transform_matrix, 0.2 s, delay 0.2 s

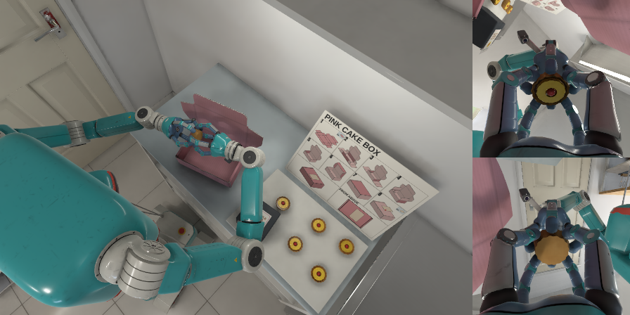R 427 -117 1079, -7 98 -18, -71 8 70, 47, tips 0 -30 122, 30 0 123, 0 31 122, -30 0 122. L 426 -109 1078, 8 -98 18, 100 8 -1, 46, tips 0 30 122, 31 0 122, 0 -29 122, -30 0 122. Base. Camera 115 -464 1886, 36 22 -91, 53 -85 0
right matrix: -0.699 -0.712 -0.067 0.427 -0.175 0.080 0.981 -0.117 -0.693 0.698 -0.180 1.079; gripper: 0.047; thumb: 0.000 -0.030 0.122; index: 0.030 0.000 0.123; middle: 0.000 0.031 0.122; ring: -0.030 0.000 0.122
left matrix: 0.008 0.997 0.081 0.426 -0.178 0.081 -0.981 -0.109 -0.984 -0.006 0.178 1.078; gripper: 0.046; thumb: 0.000 0.030 0.122; index: 0.031 0.000 0.122; middle: 0.000 -0.029 0.122; ring: -0.030 0.000 0.122
base: 0.000 0.000 0.000

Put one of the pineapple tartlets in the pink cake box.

right matrix: -0.699 -0.712 -0.067 0.428 -0.175 0.079 0.981 -0.117 -0.694 0.697 -0.180 1.079; gripper: 0.054; thumb: 0.000 -0.034 0.122; index: 0.034 0.000 0.123; middle: 0.000 0.035 0.123; ring: -0.034 0.000 0.123
left matrix: 0.009 0.997 0.081 0.426 -0.178 0.081 -0.981 -0.109 -0.984 -0.006 0.178 1.078; gripper: 0.031; thumb: 0.000 0.023 0.120; index: 0.020 0.000 0.119; middle: 0.000 -0.022 0.120; ring: -0.021 0.000 0.119
